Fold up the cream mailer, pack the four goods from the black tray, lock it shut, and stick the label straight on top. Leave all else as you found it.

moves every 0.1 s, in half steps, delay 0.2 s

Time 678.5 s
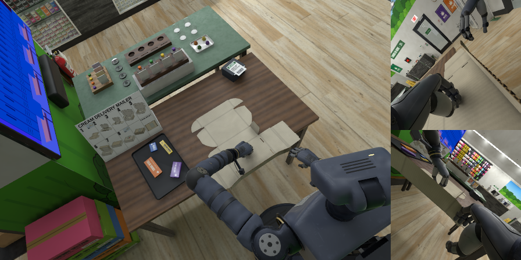C560 R570817364478594525439467572052t515514624i521580625m504580625r488581622l473583609e666773297 L509823381510598520417519448000t512456622i521448624m504445625r488444622l472441609e455721317

Lt503503502
Lt503502502
R488500524497498499500t500498500i500501500m500501500r500501500l500501500 Lt503500500i500502500m501502499
R470496563495496496500 Lt503501501i500502500
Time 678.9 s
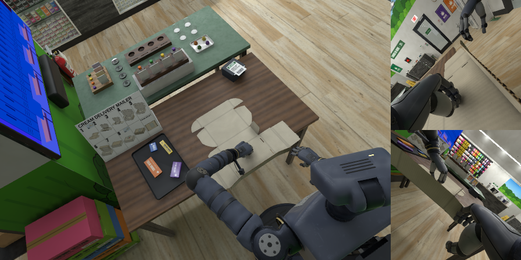C560 R571818365480595525440468573052t515514624i521580625m504581625r488581622l473583609e666773298 L508823380510598520417519448000t512455621i521447624m504445625r488444622l472441609e455721317

R458494579492492493500t500497500i500503500m500503500r500503500l500503500 Lt503502501i500501500m500501500
R455492564488492490500
R453492543487492489500t501496500i500504500m500505500r500504500l500503500 Lt503502501
R446492526488492490500m500506500 Lt503503502
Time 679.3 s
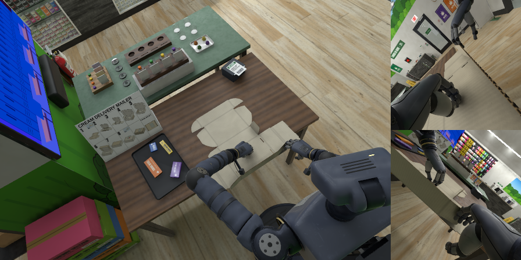C560 R565816376483596520436474572056t514511624i521583625m504582625r487583622l473586609e663778313 L509823380510598520417519448000t512455622i521447624m504445625r488444622l472441609e455721317

R444494509493490495500t500496500i500505500m500505500r500504500 Li500499501
R448498496496490497500t500497500i500506500m500502500l500502499 Lt503504502
R454500486499498498500t500501500i500502500m500497500r500499500l500499500
R458502479500508500500i501500500 Lt503505502
